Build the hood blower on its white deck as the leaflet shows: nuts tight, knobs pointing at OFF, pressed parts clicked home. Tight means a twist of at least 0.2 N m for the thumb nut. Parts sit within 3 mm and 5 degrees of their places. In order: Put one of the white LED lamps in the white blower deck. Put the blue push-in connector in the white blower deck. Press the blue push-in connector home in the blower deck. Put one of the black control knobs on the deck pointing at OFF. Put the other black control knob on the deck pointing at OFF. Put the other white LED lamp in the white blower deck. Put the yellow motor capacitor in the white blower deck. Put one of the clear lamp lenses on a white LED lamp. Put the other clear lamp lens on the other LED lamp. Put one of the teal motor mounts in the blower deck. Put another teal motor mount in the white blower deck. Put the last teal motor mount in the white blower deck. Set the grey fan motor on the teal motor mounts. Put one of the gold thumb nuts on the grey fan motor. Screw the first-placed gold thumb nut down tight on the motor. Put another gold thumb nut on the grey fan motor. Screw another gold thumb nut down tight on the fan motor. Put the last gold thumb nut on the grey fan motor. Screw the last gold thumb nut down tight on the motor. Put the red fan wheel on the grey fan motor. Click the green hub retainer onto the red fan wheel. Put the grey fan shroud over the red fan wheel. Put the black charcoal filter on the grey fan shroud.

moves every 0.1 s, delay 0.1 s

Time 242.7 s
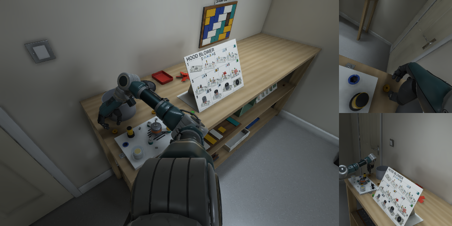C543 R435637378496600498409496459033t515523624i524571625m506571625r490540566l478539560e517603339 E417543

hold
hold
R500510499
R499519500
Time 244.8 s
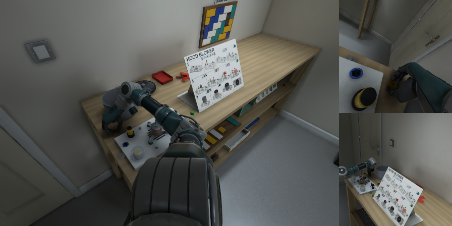C543 R435648378496600498409496459016t515533624i524565625m506562624r490540563l479540556e516607337 E417543

Rt501507498r500500497l500500498
R502491498r500501497l500501498
R504476497l500501498
R512464494500499500500
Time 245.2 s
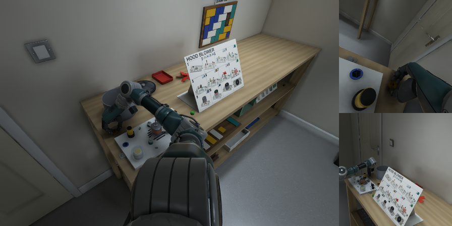C543 R435647378496600498409496459016t515532624i524565625m506562625r490540559l479540554e517606337 E417543

R523461490500498500500t501508498r500501498l500501498
R534466486499497500500
R541475483499497500500t501510497i499494498m500497499r500501498
R545485481499497500500t501512497i499493498m500496499r500501499
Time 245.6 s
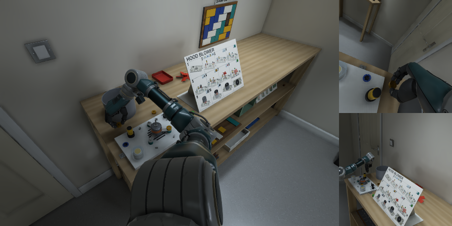C543 R446630374496600498410495457016t515532624i524565625m506562625r490541557l478542552e524604337 E417543

R548494480499498499500
R547500481499498499500t502513496i499492498m500495498r500501499
R544504482499497499500
R539508483e529500481
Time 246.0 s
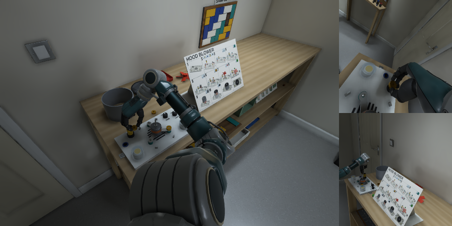C543 R465628367496600497411495454015t514533624i524565625m506562625r490543556l478542551e536608328 E417543

R532510486499498500500e531492484
R525509489t502510498i499493498m500496499e523493488
R518507492499499500500t502508498i499494498m500497499
R511505495
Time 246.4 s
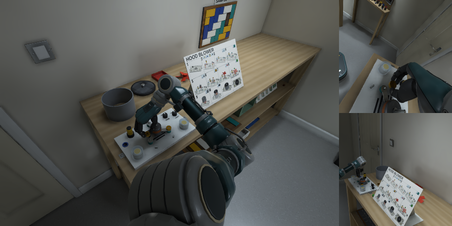C543 R478632362496600496412494452016t515532624i524565625m506562625r490543556l478542551e548607320 E417543

R504502497
hold
hold
hold
hold
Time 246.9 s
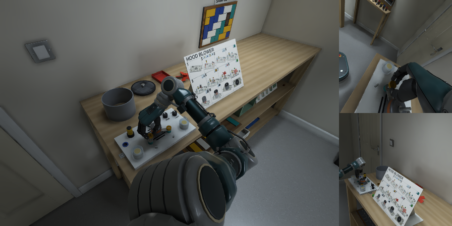C543 R480632361496600496413494452016t515532624i524564625m506562625r490543556l478542551e550608318 E417543

hold
R498500499
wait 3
R499501500500500499500
R498503500500500498500
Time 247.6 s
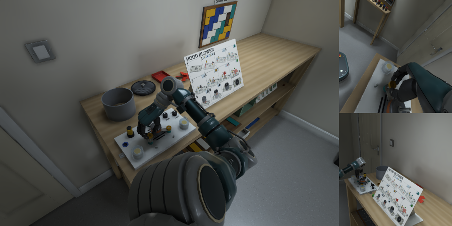C543 R479633361496600496413494452016t515532624i524564625m506562625r490543556l478542551e550608318 E417543

R498504500
R499504499501500499500
R500505499
R500505499
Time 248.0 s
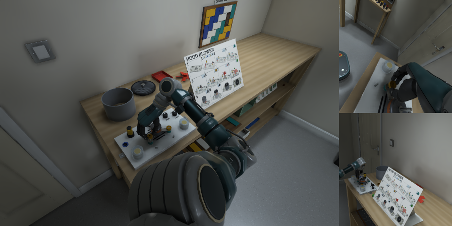C543 R479634362498600496413496452016t515532624i524564625m506562625r490543556l478542551e550608319 E417543

R500505499
R499505499
R499505499
R499505499
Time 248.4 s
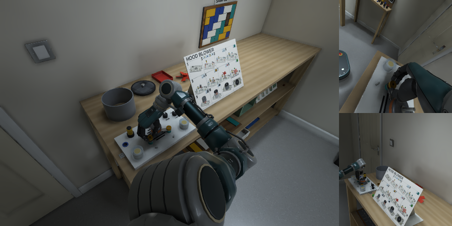C543 R479637362498600496413496452016t515532624i524564625m506562625r490543556l478542551e549608318 E417543

R500503498
R500501499
hold
Rt501509498
hold
R500500499500511500500t501508498m499498499
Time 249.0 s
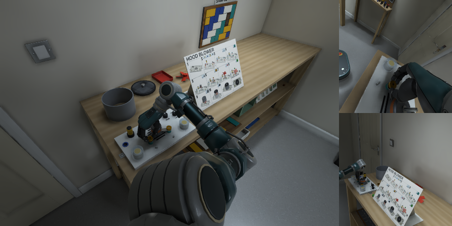C543 R479638362498600496413496452016t515532624i524565625m506562625r490543556l478542551e550609318 E417543

R500500499499531499500t501507498i499495499
R500500499499546498500t501506498i499496499
R499500499499552498500t501505498m500499500r500500501
R499500500500541499500t501503499i500498499
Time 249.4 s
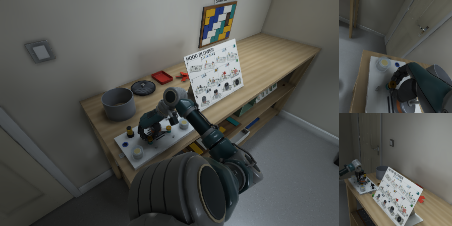C543 R479638362499600496400499498016t514532624i524565625m506562625r490543556l478542551e552613309 E417543

R499499500500521500500t500501500i501500500m501500500r500500499
R498500498504506499500t501500500i500501500m500501500r500500499
R497500496511500495500t501499500i500502500m500502500
R498499494512499495500t500498500i500503500m499503500
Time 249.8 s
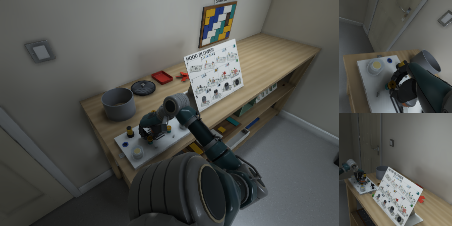C543 R479638362499600500403499526019t514530624i524565625m506563625r490543556l478542551e553617301 E417543

R498499495506499497500t500498500i500504500m500503500
Rt501497500i500502500m500503500
R499500500i499500500
R500500500500500500500i500499500
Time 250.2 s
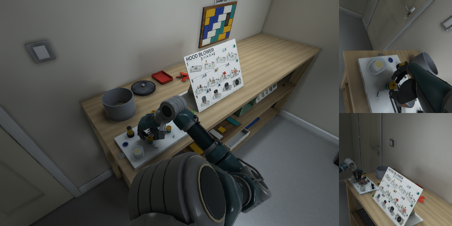C543 R479638361503600509403501525025t514527624i524569625m506566625r490543556l478542551e555617299 E417543

Rt500499500m500501500r500500503l501498502
R499499498500497500500t500499500m500501500r500499503l501497503
R499500498500480498500i500501500r500498507l500498505e501491516
R499500499499465496500m500501500r500499504l500499504
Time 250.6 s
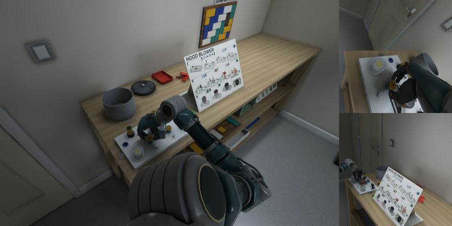C543 R479638361503600509402501520027t515525624i524568625m506567625r490542559l479539554e555617299 E417543

R495501499499473497500
R491502497r500500502l501500502
R490502491
R491501487r500500502l501500502
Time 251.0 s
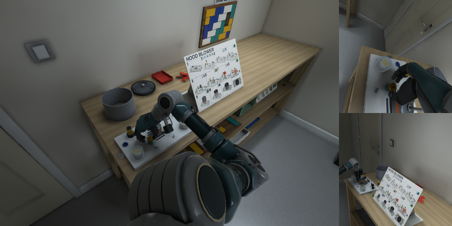C543 R477639360504600509401505490031t514522625i524569625m506568625r490541563l479539557e555612307 E417543

R489502489t502505499r500500502
R485502493t503508499l500500501
R483500499t502510498
R484500505t499512498
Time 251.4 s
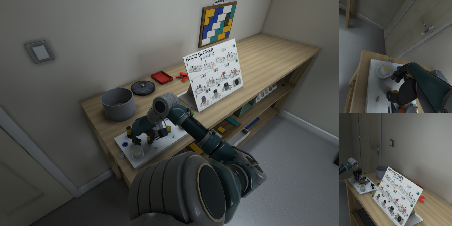C543 R472640357504600509401505490034t518519625i524569625m506568625r490541565l479539559e553613308 E417543

R490499512
R496498515t495505499
R503498513t496501500
R509498509t496498501
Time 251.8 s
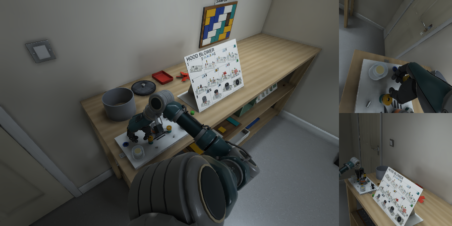C543 R470639361504600509401505490022t516531623i524569625m506568625r490541565l479539559e551612312 E417543

R513499503t499495501
R515500498t500493501
R514501493500500500500t502489502
R511501487t505488503
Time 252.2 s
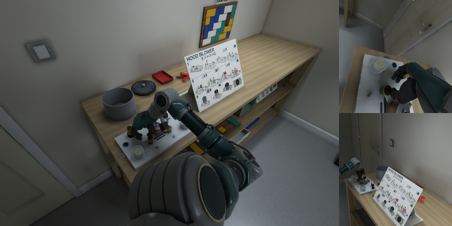C543 R475639363503600509401504490021t510532622i524569625m506568625r490541565l479539559e553612311 E417543

R504502484t506490502
R497502484t508496501
R490501487t506501500
R485501493t504503500
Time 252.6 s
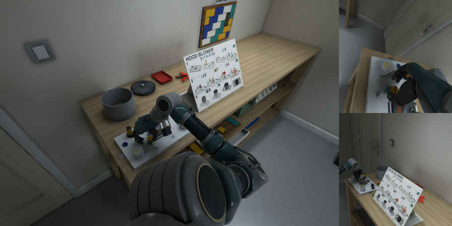C543 R475639358503600509401504490035t516519625i524569625m506568625r490541565l479539559e554613307 E417543

R484500500t501504500
R486500506t499506499
R491499511t496506499
R496498514t493506499
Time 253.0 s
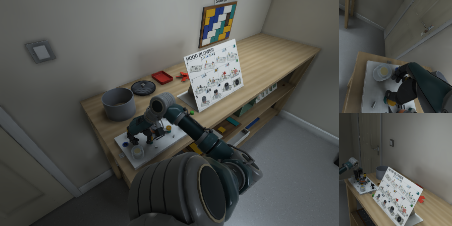C543 R470640358504600509401504490031t523522625i524569625m506568625r490541565l479539559e552613310 E417543

R503499514t491502500
R510499511t490498500
R515499505t492495501
R516500499t495492501
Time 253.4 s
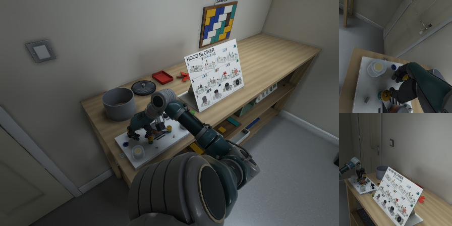C543 R472639363503600509401504490021t514532623i524569625m506568625r490541565l479539559e551612312 E417543

R515501492t498491502
R511501487t502490502
R504502485t504492502
R497502484t508497501
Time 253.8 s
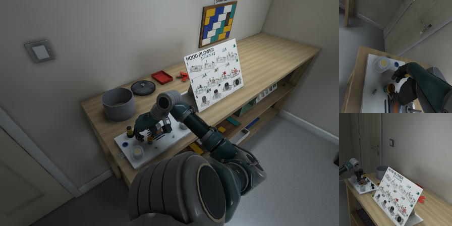C543 R476639361503600509401504490031t507522624i524569625m506568625r490541565l479539559e554612308 E417543

R491502487t509501500
R486501492t508505500
R484500499t506509499
R485500504t502512499
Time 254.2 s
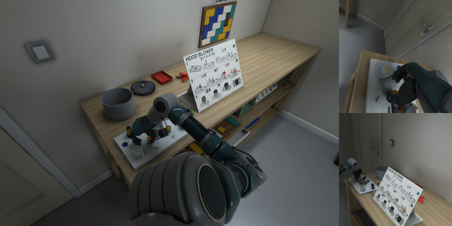C543 R473640357504600509401505490038t518515626i524569625m506568625r490541565l479539559e553613307 E417543

R489499510t498513498
R495498514t494511498
R503499514t492505499
R509499511t492500500
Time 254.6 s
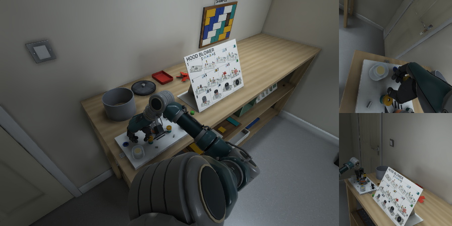C543 R470639361504600509401504490022t520531623i524569625m506568625r490541565l479539559e551613312 E417543

R514499505t495497501
R515499499t496494501
R514500492t498491502
R511501487t501489502e505503487
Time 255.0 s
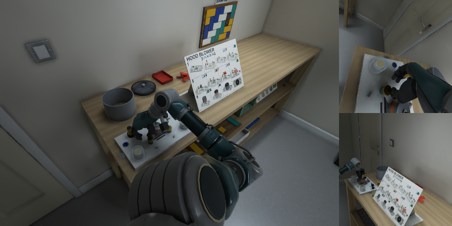C543 R475639363503600509401504490019t510534622i524569625m506568625r490541565l479539559e553612311 E417543

R505502484t505489502e503505488
R498503484t508492502
R490502487t510498501
R485501491t508504500
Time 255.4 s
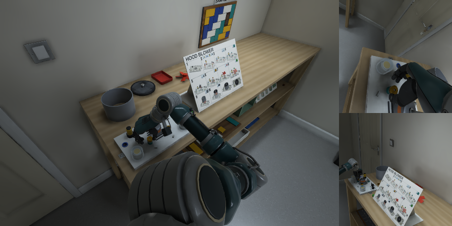C543 R475640358504600509401504490036t512517625i524569625m506568625r490541565l479539559e554613306 E417543

R484500499t504506500
R486500505t501509499
R490499510t498510499
R495499514t494509499
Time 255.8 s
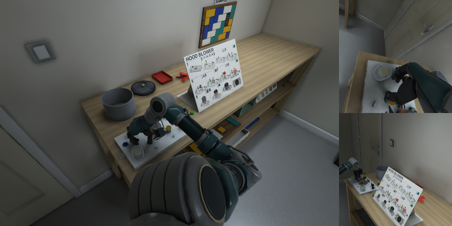C543 R470640358504600509401505490032t524521625i524569625m506568625r490541565l479539559e551614309 E417543

R502498515
R509499512t490501500
R514499505t491497500
R517500499t493494501
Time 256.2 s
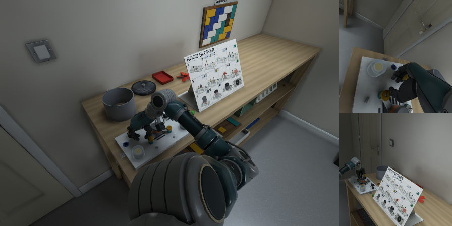C543 R472639363503600509401504490020t516533623i524569625m506568625r490541565l479539559e551613312 E417543

R515500492t496491501
R511501487t500489502
R505502484t504489502
R498503484t508493502
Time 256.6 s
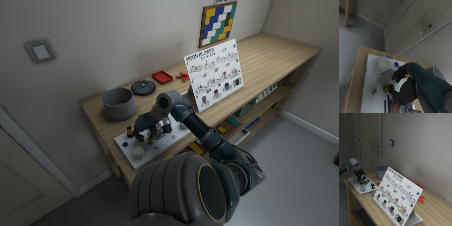C543 R476639361503599509401504490028t506525623i524569625m506568625r490541565l479539559e553613308 E417543

R491503487t510498501
R486502492t509504501
R484500499t506507500
R485499505t502510499
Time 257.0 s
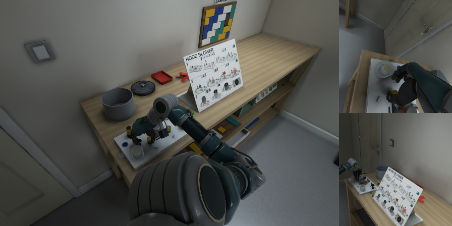C543 R473640357504600509401504490038t517515626i524569625m506568625r490541565l479539559e553614307 E417543

R489499510t499512499
R495499514t494511498
R502499515
R509499512t490501499
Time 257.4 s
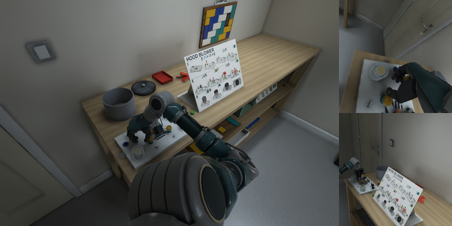C543 R470640361503600509401504490023t522530624i524569625m506568625r490541565l479539559e550614311 E417543

R514499505t492497500
R517499499t494494501
R519499493t497492502
R519500490t501491502
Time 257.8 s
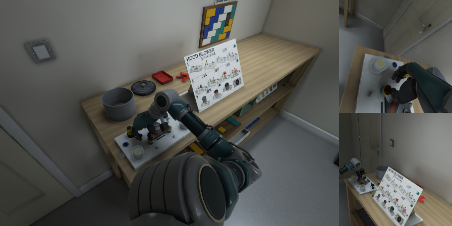C543 R475639363503600509401504490020t510533622i524569625m506568625r490541565l479539559e552613310 E417543

R513500491t504491502
R505500495t505495501
Rt503500500r500499501
hold
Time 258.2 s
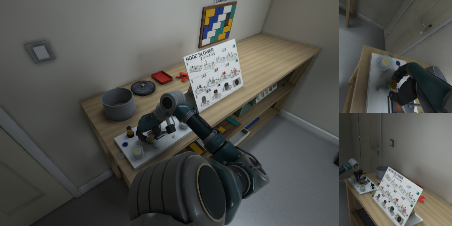C543 R479639361503600509401504490030t513523624i524569625m506568625r490541565l479539559e555612306 E417543

hold
Rt501501500
R497500499
R493501498
R491501495
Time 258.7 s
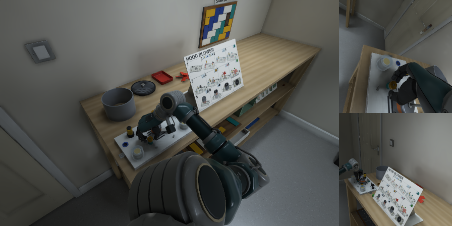C543 R479639361503600509401504490028t515525624i524569625m506568625r491540566l479539559e555612306 E417543

R492501489
R490502487t501503500
R486502490t501505499
R483500496500499500500t500507499
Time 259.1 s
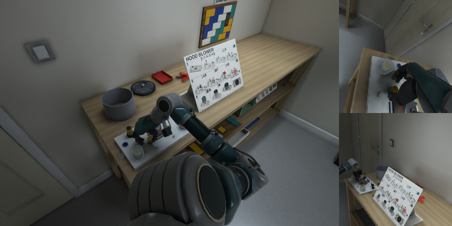C543 R476640358504600509401505490033t515520625i524569625m506568625r491540566l479539559e554613306 E417543

R482500503t499509499
R486499509t497509499
R492498514
R500498515t494502499
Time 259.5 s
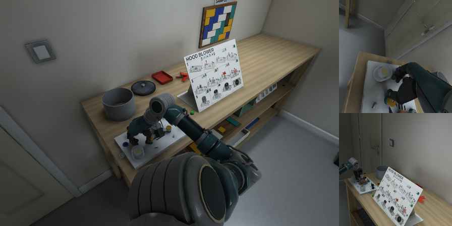C543 R470640358504600509401505489028t520525624i524569625m506568625r491540566l479539559e551614310 E417543

R507498512t498498500
R512498507t500496500
R515499501t501495501
R517500495t502495501
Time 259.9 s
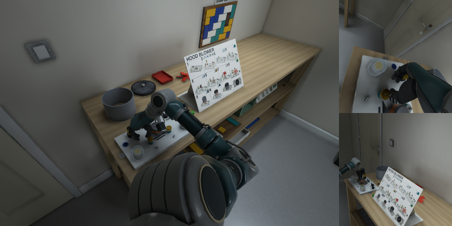C543 R472639364504600509401504489024t514529623i524569625m506568625r491540566l479539559e551612312 E417543

R518499490t503493502
R516500489t505490502
R509500491t508492502
Rt503498500
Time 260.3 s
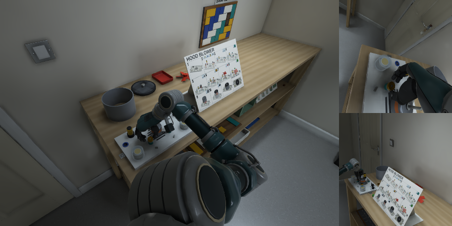C543 R478639361503600509401504489029t514524625i524569625m506568625r491540566l479539559e555612307 E417543

Rt500502500
hold
hold
R499500499t499504499i499498500m501498500
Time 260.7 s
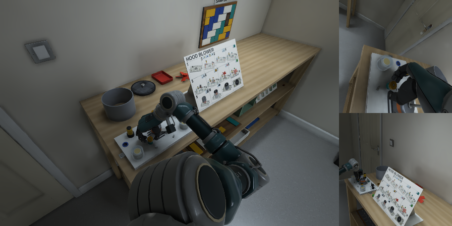C543 R479639361503600509401504489030t516524625i524569625m506568625r491540566l479539559e555612306 E417543

R498501499500497500500t499506499i499499500
R498501499499478498500t501515496i499494499m500494498r500501498l500501499e494492520
R499500499499461496500t500502500i500499500m500499500r499500500l500500501
R499499500499470497500t501511497i500495499m499495499r500500498l500500499
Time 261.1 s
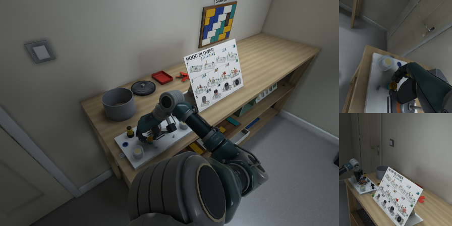C543 R479640361503600509403505477022t515529624i523567625m507566624r491540566l479539559e554611310 E417543

R498499500500488499500t498497501i501502501m500502502r500500501l500500501
Rt498497501m500502501
Rt498502500i499500500m500499500
Rt500517495i499493498m500492497r500500498l500500498
